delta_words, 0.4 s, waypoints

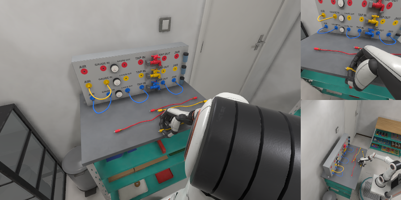R 62 589 476, -48 87 -13, -27 -1 96, 0, tips 26 50 153, 27 78 155, 9 62 95, -14 57 85, -30 58 76. Base. Head -23 38. Camera 586, 0 62 78, 100 0 0

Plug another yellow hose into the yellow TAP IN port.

R left 3 up 29 away 4 tipnear 2 cw 1t500512495i502490495m500501495r499501495l500501496 B500500500
